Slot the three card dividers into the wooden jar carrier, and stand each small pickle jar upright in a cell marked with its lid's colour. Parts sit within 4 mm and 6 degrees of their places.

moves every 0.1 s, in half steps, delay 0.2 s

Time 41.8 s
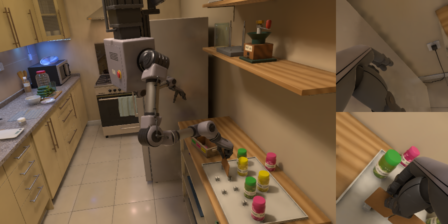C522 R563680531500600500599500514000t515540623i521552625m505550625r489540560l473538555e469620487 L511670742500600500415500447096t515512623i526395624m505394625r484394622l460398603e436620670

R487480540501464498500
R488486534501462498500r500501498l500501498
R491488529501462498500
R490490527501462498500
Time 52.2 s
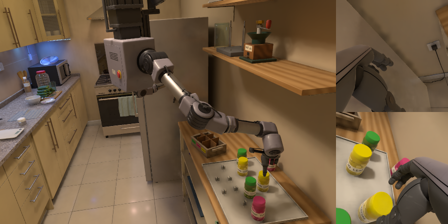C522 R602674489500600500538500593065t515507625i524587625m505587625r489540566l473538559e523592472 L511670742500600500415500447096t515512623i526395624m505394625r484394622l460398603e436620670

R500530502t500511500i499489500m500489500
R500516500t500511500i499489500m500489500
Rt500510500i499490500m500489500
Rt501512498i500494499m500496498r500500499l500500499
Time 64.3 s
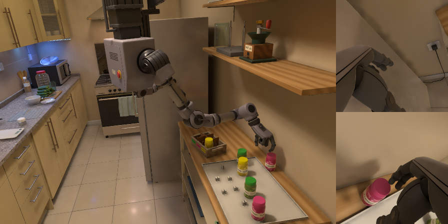C522 R620672535500600500566500425065t515507624i524587626m505587626r489540566l473538559e522622531 L511670742500600500415500447096t515512623i526395624m505394625r484394622l460398603e436620670

R523518486
R509514494
hold
hold
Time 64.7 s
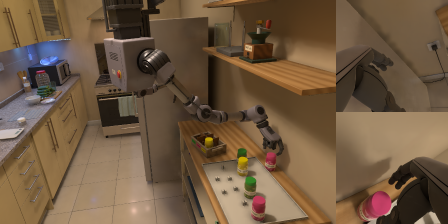C522 R628675530499600500561501421065t515507624i524587626m505587626r489540566l473538559e532615535 L511670742500600500415500447096t515512623i526395624m505394625r484394622l460398603e436620670

hold
hold
R500518502t500502500m500498500
R501536504t500506500i500497500m500495500
R501540504t500509500i499493500m500491500
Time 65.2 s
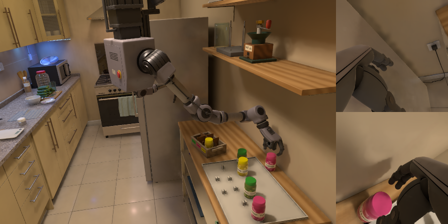C522 R628675530500600500561500421065t515507624i524587626m505587626r489540566l473538559e532615535 L511670742500600500415500447096t515512623i526395624m505394625r484394622l460398603e436620670

R500532502t500511500i499490500m500489500
R500518500t500511500i499490500m500489500
Rt500510500i499490500m500489500
Rt500497500i499494500m500500499
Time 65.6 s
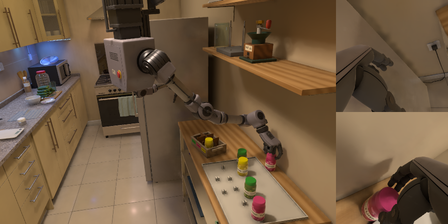C522 R628683530500600500561500421047t515516625i523579626m505577626r489540566l473538559e534614538 L511670742500600500415500447096t515512623i526395624m505394625r484394622l460398603e436620670

Rt501514497i499492498m500492497r500500499
Rt503531491i499485496m500485494r500500497l500500498
Rt505545483i498480494m500479492
Rt505542484i498479494r500500497l500500497
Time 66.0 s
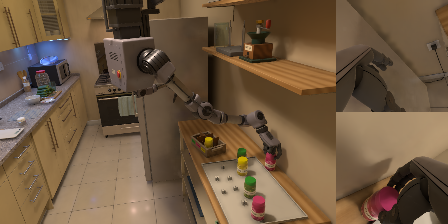C522 R628683530500600500561500421043t515517624i523575626m505574625r489540565l473538559e534613538 L511670742500600500415500447096t515512623i526395624m505394625r484394622l460398603e436620670

Rt505543484i498476494m500477492r500500497
Rt505542484l500500498
Rr500500497l500500498
R500498500
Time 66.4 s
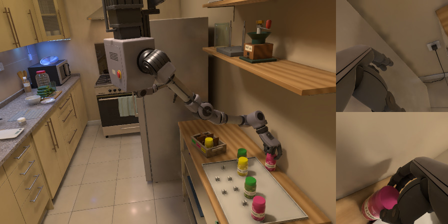C522 R628683531500600500561500421040t515519624i523575625m505574625r489541561l473538556e534614538 L511670742500600500415500447096t515512623i526395624m505394625r484394622l460398603e436620670

R500486500r500501497l500501498
R500472502
R494456510r500501498l500501498
R483452525500496500500
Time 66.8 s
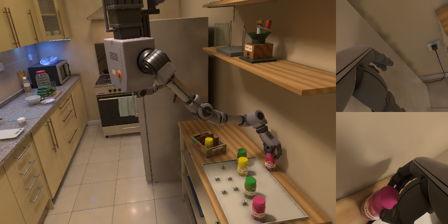C522 R628682531500600500561500421040t515519624i523575626m505574625r488541558l473538554e534614537 L511670742500600500415500447096t515512623i526395624m505394625r484394622l460398603e436620670

R469460542500484500500t505542484i498477494m500478492r500501499l500501498
R460472555500472500500
R461484551500466500500
R467488543500464500500
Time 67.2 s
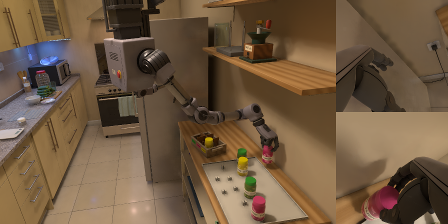C522 R624673537500600500567500426041t515519624i523575626m505574625r488542556l472539552e528618535 L511670742500600500415500447096t515512623i526395624m505394625r484394622l460398603e436620670

R472490536500462500500
R473492531500462500500
R473492531500462500500
R473492531500462500500
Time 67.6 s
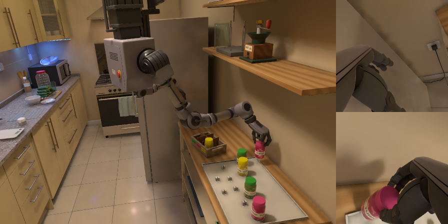C522 R616671546500600500584500446041t515519624i523575626m505574625r488542556l472540551e518624534 L511670742500600500415500447096t515512623i526395624m505394625r484394622l460398603e436620670

R473490531500462500500
R472490529500462502500
R472492529500464502500
R470492530500464500500
